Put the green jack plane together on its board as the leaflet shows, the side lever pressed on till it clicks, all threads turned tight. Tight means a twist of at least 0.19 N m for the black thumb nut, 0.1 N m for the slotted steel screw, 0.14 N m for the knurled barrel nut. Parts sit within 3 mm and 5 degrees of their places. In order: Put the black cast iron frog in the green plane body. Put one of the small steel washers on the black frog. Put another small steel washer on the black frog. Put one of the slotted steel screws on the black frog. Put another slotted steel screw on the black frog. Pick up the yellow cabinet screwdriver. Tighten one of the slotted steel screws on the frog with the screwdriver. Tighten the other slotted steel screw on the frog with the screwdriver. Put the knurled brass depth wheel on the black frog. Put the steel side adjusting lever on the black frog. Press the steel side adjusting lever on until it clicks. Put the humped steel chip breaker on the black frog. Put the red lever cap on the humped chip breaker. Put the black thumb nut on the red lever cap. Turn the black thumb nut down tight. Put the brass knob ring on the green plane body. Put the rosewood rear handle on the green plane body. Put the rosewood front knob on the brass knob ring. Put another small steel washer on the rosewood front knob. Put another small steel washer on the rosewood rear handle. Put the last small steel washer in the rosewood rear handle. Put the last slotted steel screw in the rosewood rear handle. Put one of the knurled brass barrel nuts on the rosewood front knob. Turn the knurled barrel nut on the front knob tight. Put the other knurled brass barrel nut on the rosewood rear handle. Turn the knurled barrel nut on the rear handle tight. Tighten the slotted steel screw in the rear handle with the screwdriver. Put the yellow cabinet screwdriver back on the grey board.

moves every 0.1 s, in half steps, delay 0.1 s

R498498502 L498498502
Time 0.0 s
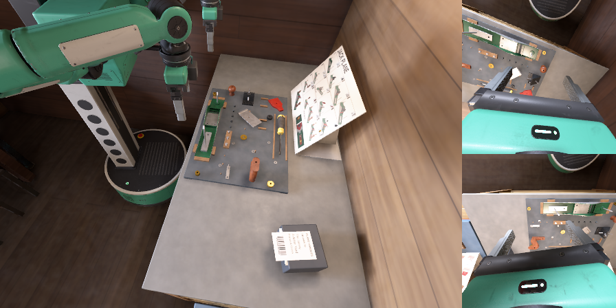C554 R471602368500600500497500600110e388555324 L485607462500600500497500600110e468565552

B501497498
B503488491
B506477483
B508466476
B510456469
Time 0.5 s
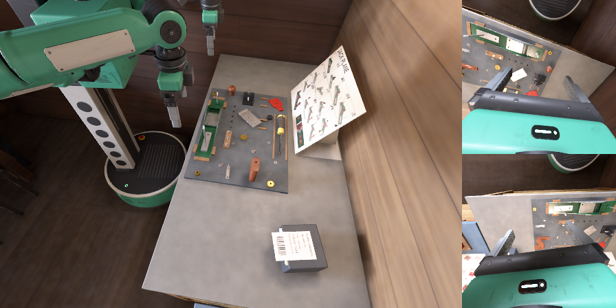C554 R468602355500600500501500600110e384555314 L486607448500600500501500600110e474565537

R497500495 B512448462
B513443458
B514440456
B514439456
B513440456
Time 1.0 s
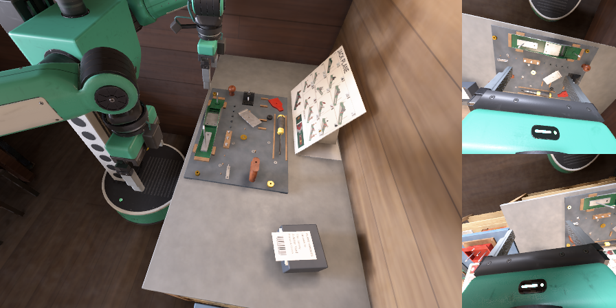C554 R456603312500600500516500599110e370555288 L488607401500600501515499599110e486565498

B512444459
B511451464
B510459470
B508469477
B505479484
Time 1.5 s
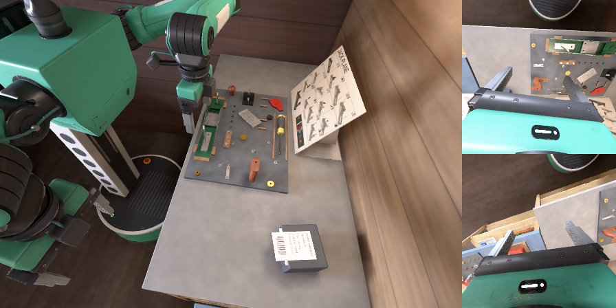C554 R438603271500600500530500596110e346555257 L482607355500600501530499596110e496565446

B502491494
hold
hold
hold
hold
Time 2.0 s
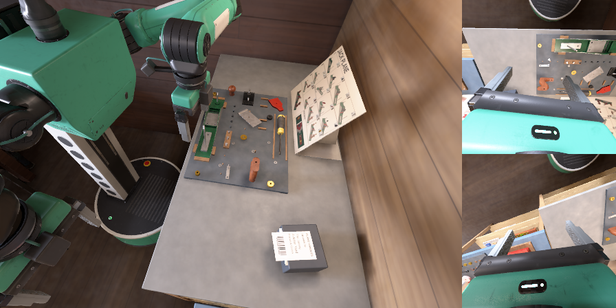C554 R436602269500600500531500595110e344555255 L481607352500600500531500595110e496565443

L497500497
hold
hold
hold
hold
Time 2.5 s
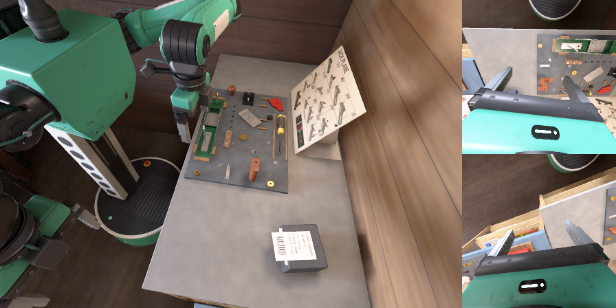C554 R436602269500600500531500595110e344555255 L481607352500600501531500595110e496565442

hold
hold
L494498501497500503500
L488500499494500509500e503504505
L482500496491500514500e504506509
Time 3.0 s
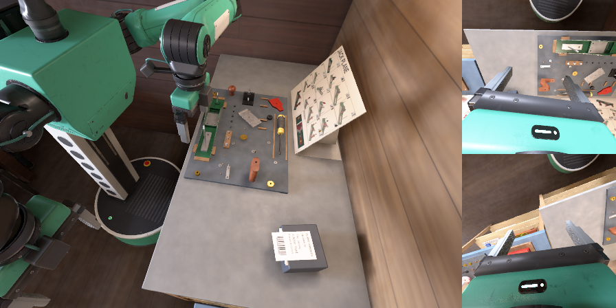C554 R436602268500600500531500595110e344555255 L480607351497600499531502595110e496565443

L477498493488500518500e503504513
L471498492483500521500e506508518
L466494488480500526500e507510522
L462488486477498532500e507510524
L461480483474494535500e508514528
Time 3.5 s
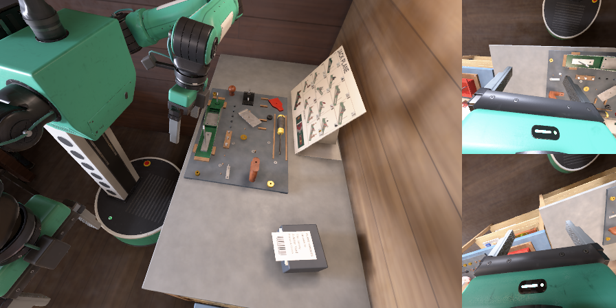C554 R436603268500600500531500595110e344555255 L472606347475595482527524593110e497566448

L459470481471492541500e510516531
L459460481470490543500e509516535
L464448478467486546500e508518537
L473436476465482550500e509522543
L487426477464476552500e508522547
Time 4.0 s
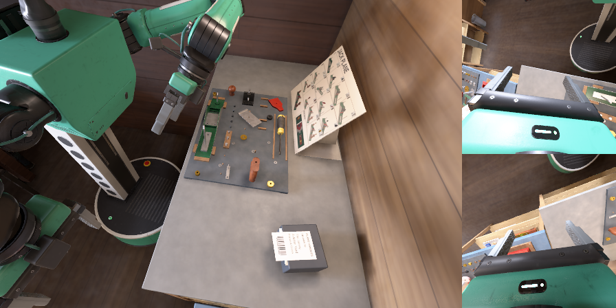C554 R436602268500600500531500595110e344555255 L463596341447572456503554584110e499569456

L502416480463470555500e505520550
L520410482463466555500e505524552
L544408487465460558500e504528554
L567412492469454559500e503528554
L592420502473448560500e500528555
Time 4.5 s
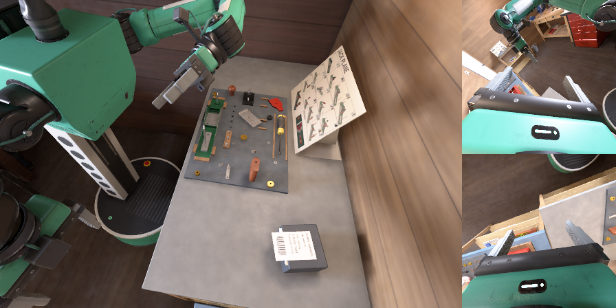C554 R436602268500600500531500595110e344555255 L471571335446516417442564550110e500575473

L616434513476442562500e497528559
L634456525482438562500e495530558
L649482539489436561500e493530560
L664512563495432562500
L680548595503426562500e480530580
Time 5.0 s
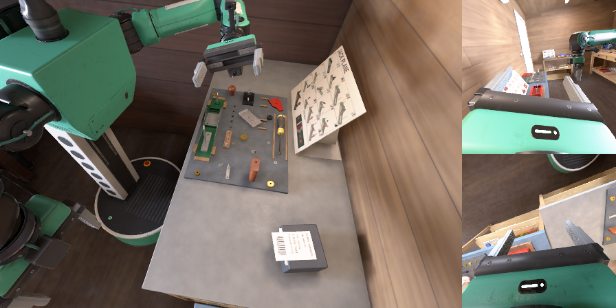C554 R436602268500600500531500595110e344555255 L509563344503487401402520495110e498582490

L686578631509424561500e470526590
L672604659513424562500e463526592
L647624680515422561500e460530589
L615638693519424562500e454524586
L580648704521428562500e449522583
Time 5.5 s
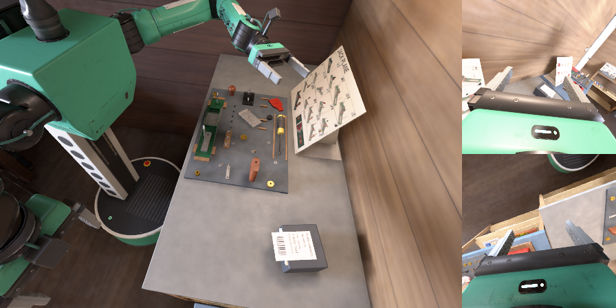C554 R436602269500600500531500595110e344555255 L552593387567521428433474430110e487589515

L543648704522434560500e449526573
L512642699519436564500
L492616676508434567500
L482578639491428570500
L477546605480422565500
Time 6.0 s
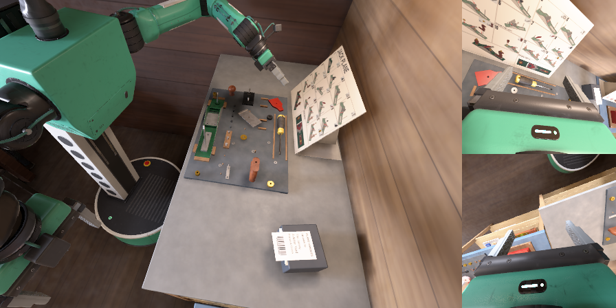C554 R436602269500600500531500595110e344555254 L555625433570566473499462407110e476594530

L467526583477424560500
L460516571480428555500
L454510562483434550500e500508500
L452504551488440545500
L452498543491446541500
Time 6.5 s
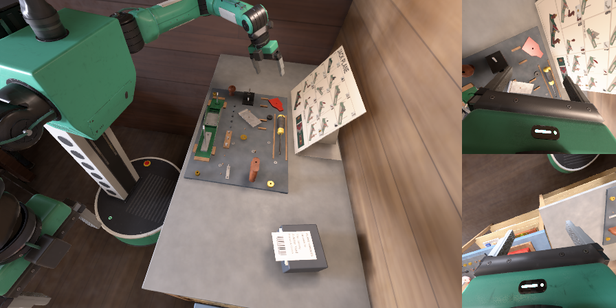C554 R436603269500600500531500595110e344555255 L545632453538593495573467441110e473595533

L455492537494454538500
L456490531497460532500
L462488524498466526500
L467488521499472522500
L474490517500480518500
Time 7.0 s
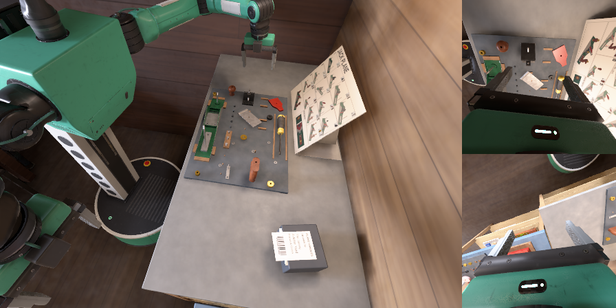C554 R436602269500600500531500595110e344555255 L533630462509600500597491476110e472594533

L481492512501486515500e502506498
L486494507500490508500e505506495
L493496505501494504500
hold
hold
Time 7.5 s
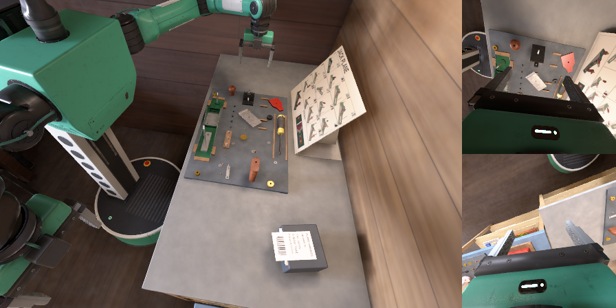C554 R436602269500600500531500595110e344556255 L530629464499600500599501486110e472595534

hold
hold
hold
L496496501
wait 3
L498508500500500500460
L496518499500500500460
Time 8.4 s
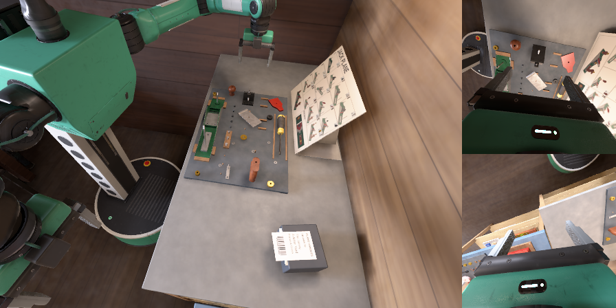C554 R436602269500600500531500595110e344556255 L530629464499600501599501486098e472595534

L496536499500500500468
L497552497
L495572495
L493580494500500498500
L493574494
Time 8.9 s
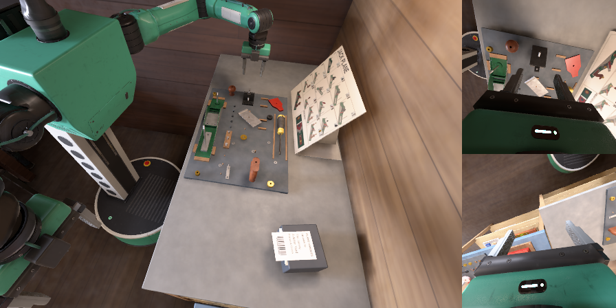C554 R436602269500600500531500595110e344556255 L529645463499600501599501486066e471600535

L495560495
L497542497
L496524499
hold
hold
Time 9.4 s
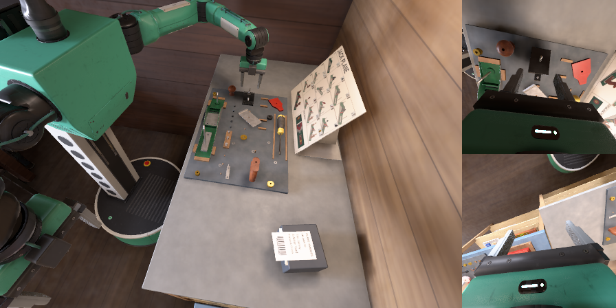C554 R436602269500600500531500595110e344556255 L528656462500600501599500486066e471603535

L498498500
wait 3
L498504502
L500512502
L500524502
L498534502e503504497
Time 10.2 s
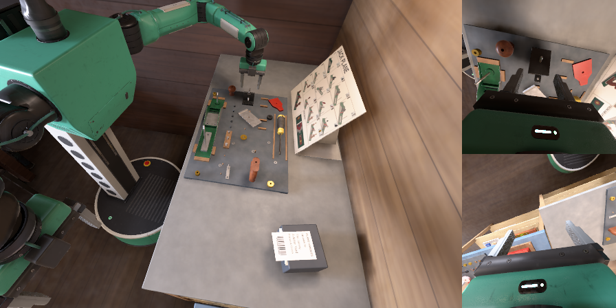C554 R436602269500600500531500595110e344556255 L528657463500600501599500486066e471603535

L498538502e503506497
L500536502e503508497
L498526502e503508497
L498514502e503506497
L498506500e502500498
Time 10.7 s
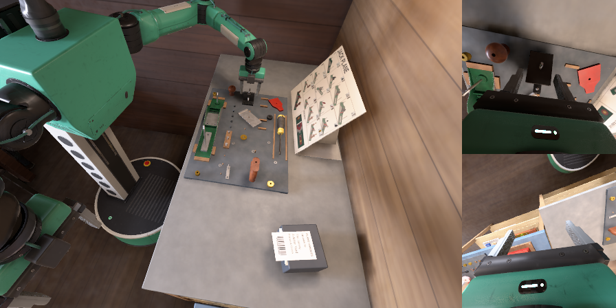C554 R436602269500600500531500595110e344555254 L528667463500600501599501486066e471605535

hold
hold
hold
hold
L498500502500502500460
L498500502500502500460
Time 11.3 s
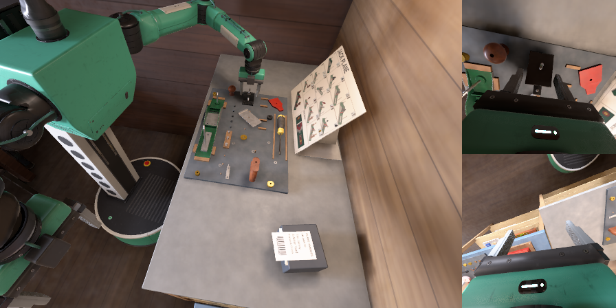C554 R436602269500600500531500595110e344555255 L528668463500600501599500486066e471605535

L500498502500500500460
L498498502500498500490
L498498502500500500490
L498498502500500500490
L498492502
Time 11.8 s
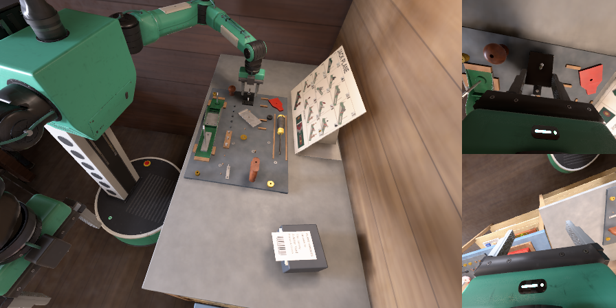C554 R436602269500600500531500595110e344555255 L528668463500600501599500485052e471605535

L498480500
L500460500
L498440500
L486432489
L465444472
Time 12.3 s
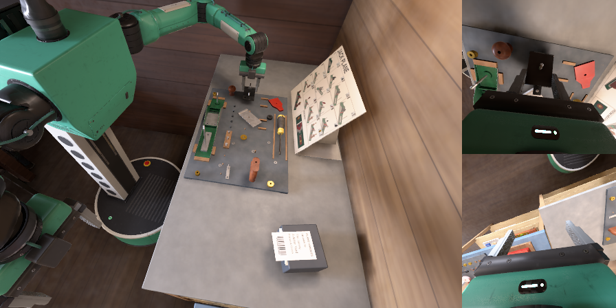C554 R436602269500600500531500595110e344555255 L527657462500600501599500486052e471603535

L443462451
L425482430
L413494420e528496473
L406498416e534496465
L406498416e540498456
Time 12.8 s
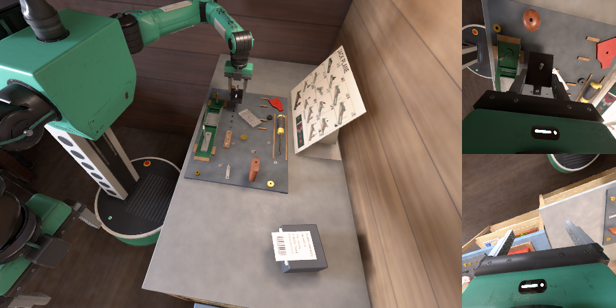C554 R436602269500600500531500595110e344555255 L510653445500600501599500486052e474602532

L407498418
L414496424
L430496437
L448502456
L470508477
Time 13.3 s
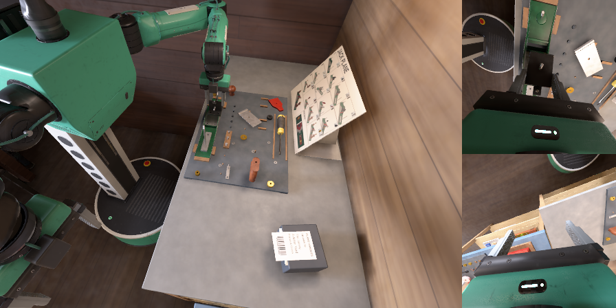C554 R436602268500600500531500595110e344555255 L488653425500600501599500486052e485602518

L486508491
L495502497
hold
hold
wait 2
L499498504500502500500
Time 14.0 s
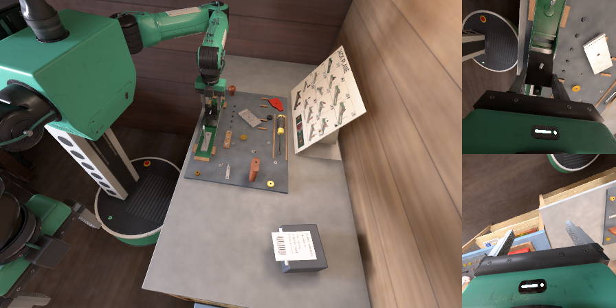C554 R436602269500600500531500595110e344555255 L486655423500600501599500486052e488603515

L499504504
L501508504
L500508502
L498508502
L498508502
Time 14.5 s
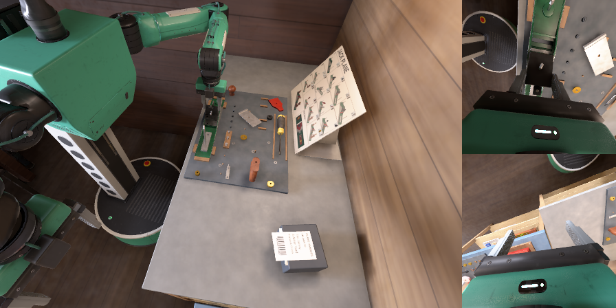C554 R436602269500600500531500595110e344555255 L486656423499600501599501485052e487604515

L500506502
L500506502
L498508502
L498508502
L498508502
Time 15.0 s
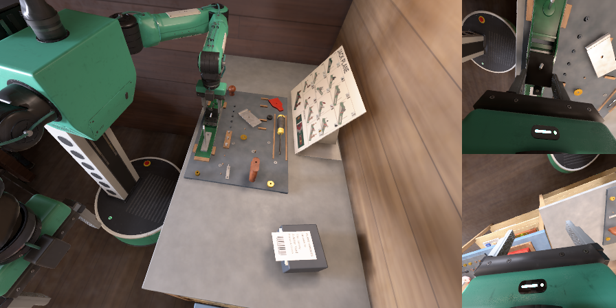C554 R436602269500600500531500595110e344555255 L486660423500600501599501485052e487606516

L498508502
L498508502
L500506502
L500506502
L498508502
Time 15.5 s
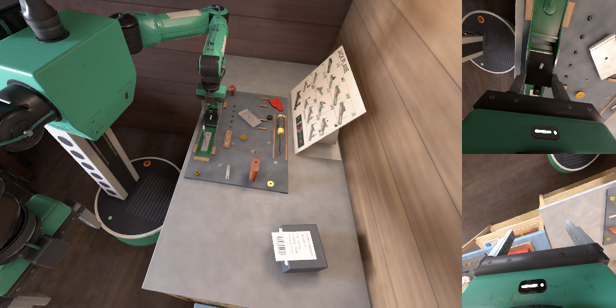C554 R436602269500600500531500595110e344555255 L486663423499600501599501485052e487607516

L498506500
L498496502
hold
hold
hold
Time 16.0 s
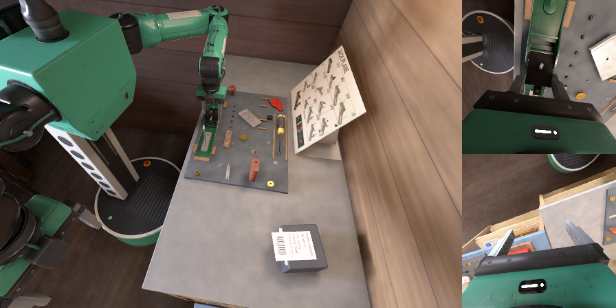C554 R436603269500600500531500595110e344556255 L486664424500600501599501485052e487608516

hold
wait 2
L498500500
L496504499
L496506499
L500494502
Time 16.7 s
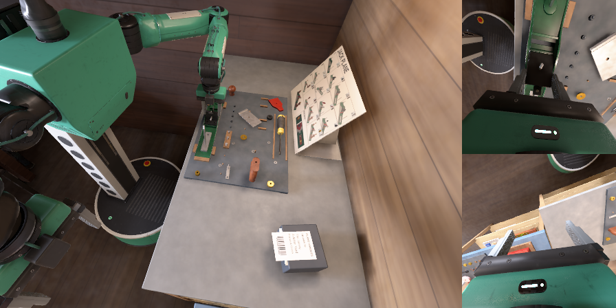C554 R436602269500600500531500595110e344555255 L486664423500600502599501485052e488608515

hold
hold
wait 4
L498496502
L498498502498500500500
L498502502
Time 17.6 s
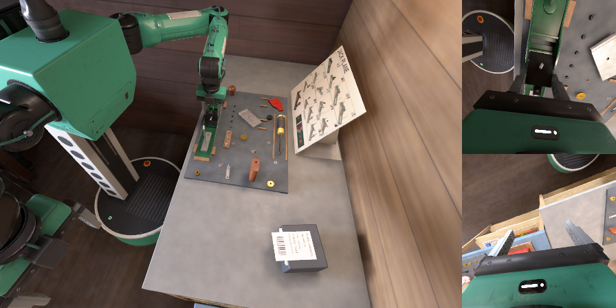C554 R436602269500600500531500595110e344555255 L486664423500600501599501485052e487608515

L498504502
hold
hold
L498496502
hold
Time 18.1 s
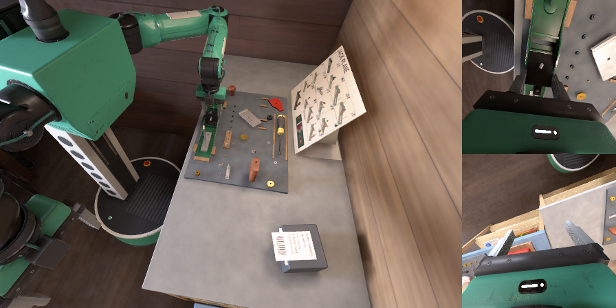C554 R436602269500600500531500595110e344555255 L486664423500600501599500485052e487608516

hold
hold
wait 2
L500500502500500500512
hold
hold
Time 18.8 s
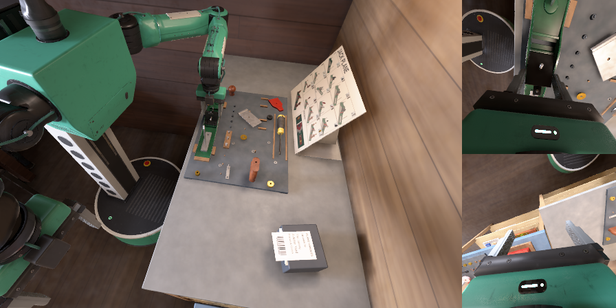C554 R436602269500600500531500595110e344555255 L486664423500600500599500485064e487608516

hold
L498492502
L498480502
L498464502
L498448502
L502444498500496500500
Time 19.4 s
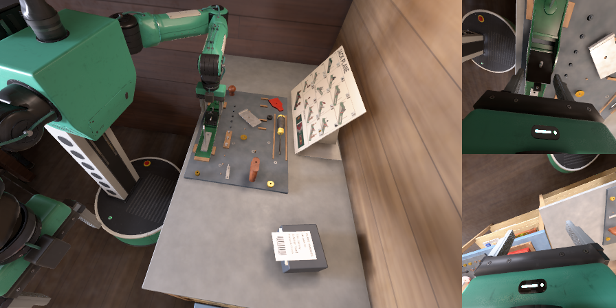C554 R436602269500600500531500595110e344555255 L486659423500600500599500485064e487605516

L508450492500490500500
L523466478500482500500
L544484458500472500500
L566494441500460500500
L580498425500452500500e539492425
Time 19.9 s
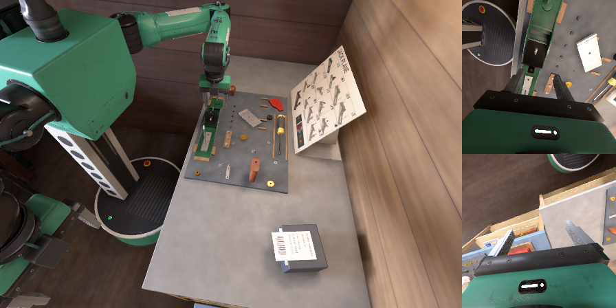C554 R436602269500600500531500595110e344555255 L491650418500600500600500499064e491602510

L588500417500448498500
L591498413500444498500
L590498415498444498500
L590500415498446498500
L582522424498448498500
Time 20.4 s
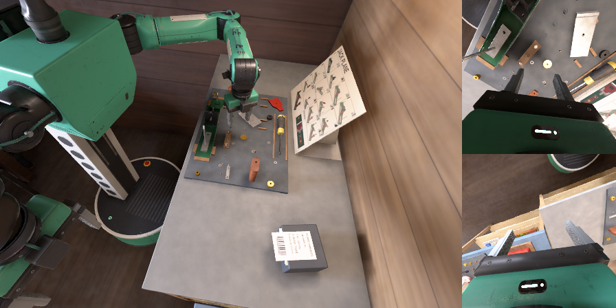C554 R436602268500600500531500595110e344556255 L516650396499600501589500546064e501601487

L564558442498452498500e512520427
Re504494499 L543584464500462498500
L517584487498476498500e501540476
L502570500498486498500
L499550506498492498500
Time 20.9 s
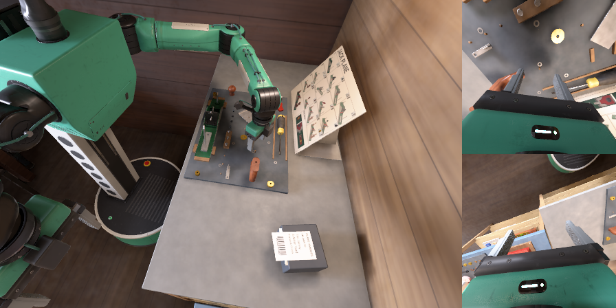C554 R436602268500600500531500595110e344556255 L531665382499600501565499576064e503607470

L500522502
hold
hold
hold
hold
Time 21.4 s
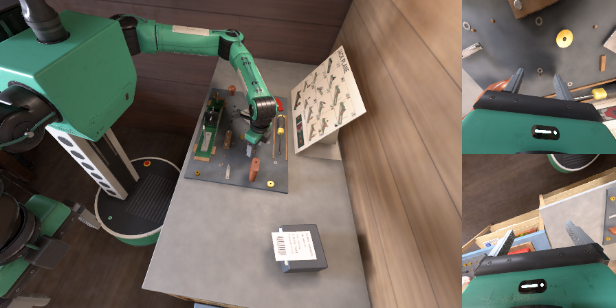C554 R436602268500600500531500595110e344556255 L530672382500600501562499579064e503611470

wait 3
L499498504
hold
L499500504
hold
hold
L499506504500500502460
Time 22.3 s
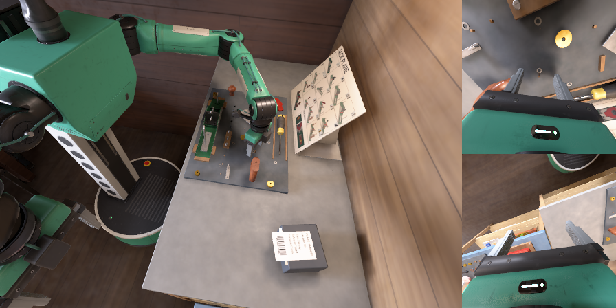C554 R436602268500600500531500595110e344556255 L531672382500600501562499579064e503611471

L499514504500500502460
L500518502500500502460
L500518502500500502479
L500510502500500500500
hold
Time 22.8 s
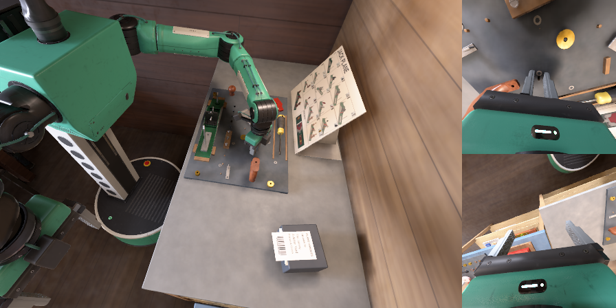C554 R436602268500600500531500595110e344556255 L531676382498600501562500579019e503614470

hold
hold
hold
L500500502500500500492
hold
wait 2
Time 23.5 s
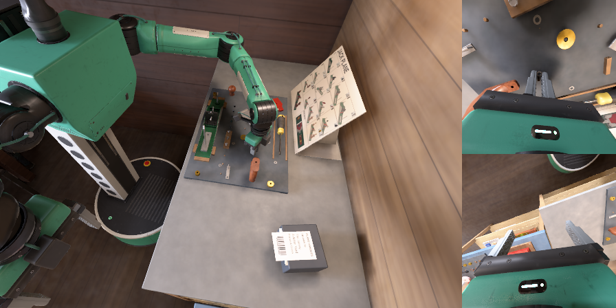C554 R436602268500600500531500595110e344556255 L531676382499600501562500578011e503614470

hold
hold
L498500502500500500497
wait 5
L499488504500500500495
L499474504
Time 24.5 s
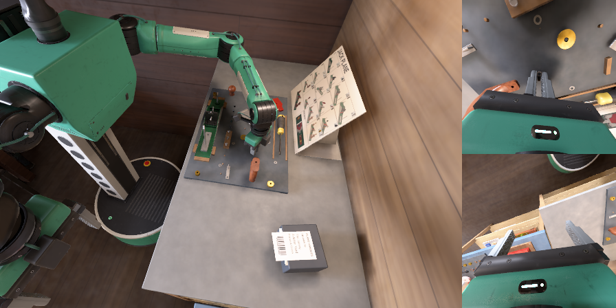C554 R436602268500600500531500595110e344556255 L531676382499600501562500578011e503613470

L500452502500498500500
L495434503500494498500
L481420512503490497500e502454509
L464416525504486493500e500456520
L435442543505482489500e496470544
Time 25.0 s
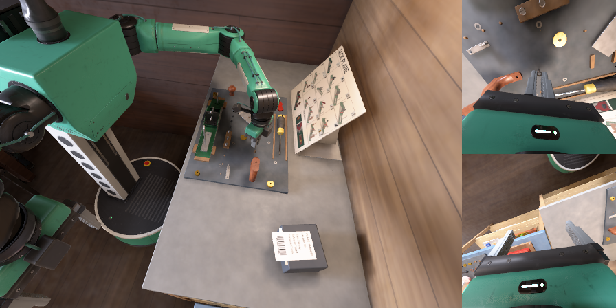C554 R436602268500600500531500595110e344555255 L528660384501600503557497582010e503604473

Re506504501 L411480558503478488500e491488559
L398498566503474486500e488496563
L398496566505474487500
L393502569505474487500
L396500565505474489500
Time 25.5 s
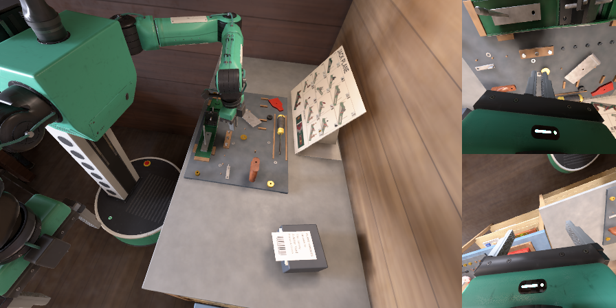C554 R436602269500600500531500595110e344556255 L503655399514599507537488592010e500602489

L402500563505476489500
L412502556504480491500
L431506544504484493500e498498510
L450512532501486494500e498482500
L477526520e498484502
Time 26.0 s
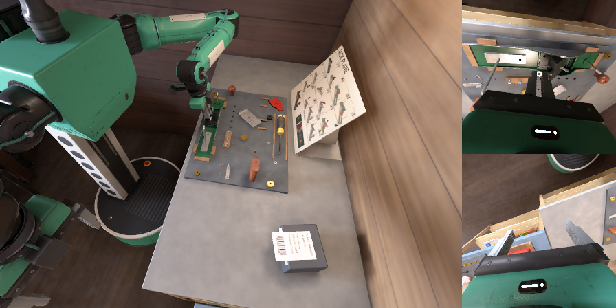C554 R436602269500600500531500595110e344556255 L482655413521597513519483597010e498602493

L496538509500498500500e499502504
L505534507
L507526506500500500500
L503514505
hold
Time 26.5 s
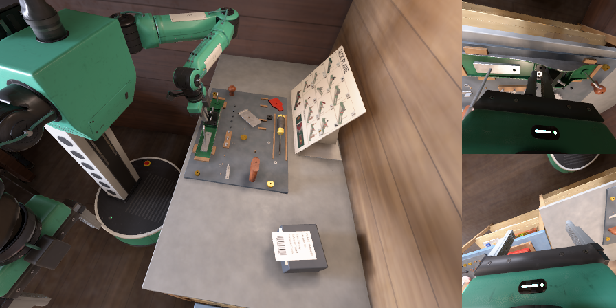C554 R436602269500600500531500595110e344556255 L480664415522596515515482597010e498602495

hold
hold
hold
L501504504
L501512504
L503518505
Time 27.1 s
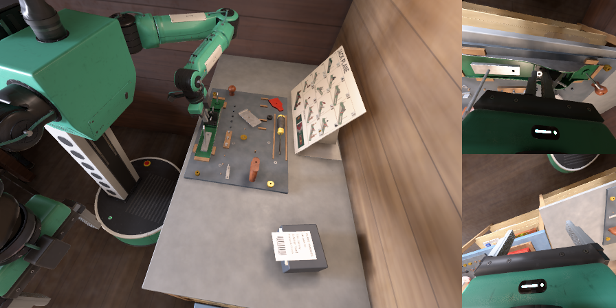C554 R436602268500600500531500595110e344556255 L480665416522596514515482597010e498602495

L505522505
L503518505
L503512503
L502506502
hold
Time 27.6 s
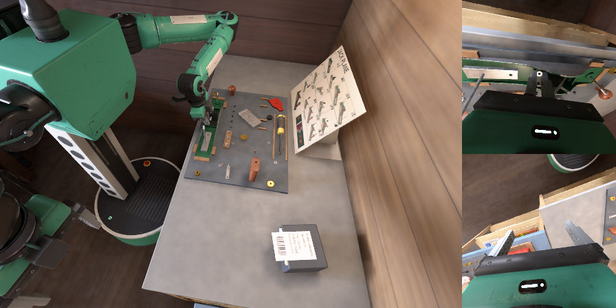C554 R436602268500600500531500595110e344556255 L481670416522596514515482597010e497605496

hold
L497500503500500500510
L497500503500500500504
hold
L499498504
